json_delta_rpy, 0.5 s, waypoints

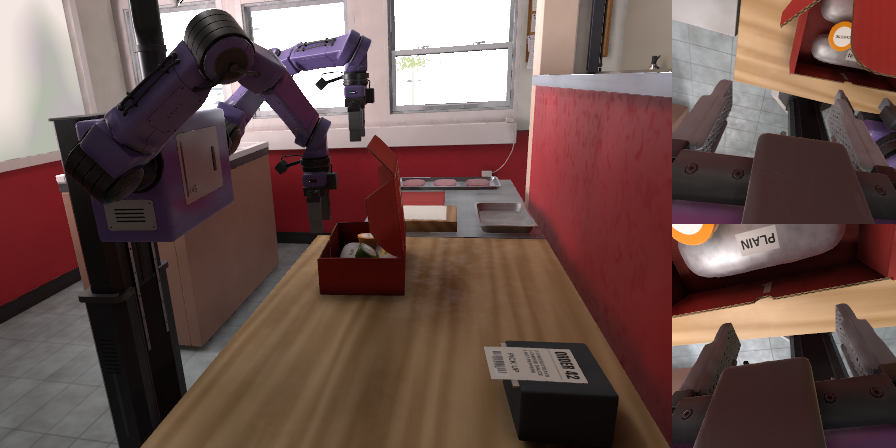R 378 64 956, 2 1 -100, 1 -100 -1, 94. L 452 249 1136, 0 0 -100, 1 -100 0, 94. Base. Camera 603 -975 1264, -17 94 -29, 99 16 -6

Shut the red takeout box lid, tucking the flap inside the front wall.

{"right": {"position": {"x": 56.7, "y": -18.7, "z": 10.9}, "rotation": {"roll": -0.4, "pitch": -6.4, "yaw": 0.1}}, "left": {"position": {"x": 4.3, "y": -28.0, "z": -0.1}, "rotation": {"roll": -0.3, "pitch": -0.1, "yaw": 0.0}}}
